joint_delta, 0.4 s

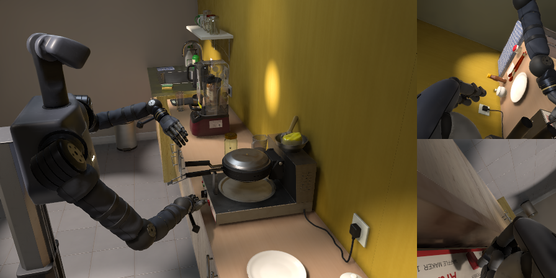R joints 31 -2 -69 59 -140 14 43, 532 208 897, 85 52 -8, -43 60 -68, 0, tips 21 44 80, 17 49 125, 6 44 74, -10 40 66, -22 39 60. L joints -7 60 12 113 117 -63 -90, 445 286 1153, 51 -35 -78, 5 92 -38, 96, tips 15 12 123, 21 -106 124, 4 -106 126, -13 -106 122, -28 -104 102. Torso joints 865. Camera 256 -1082 1773, 21 89 -40, 97 -23 -2

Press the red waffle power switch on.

R538496462467523474526500t501499500i501496499m500500500r500500500l500500500 L500500500500500500500500t499499500i500500500m499500500r500500500l500499500
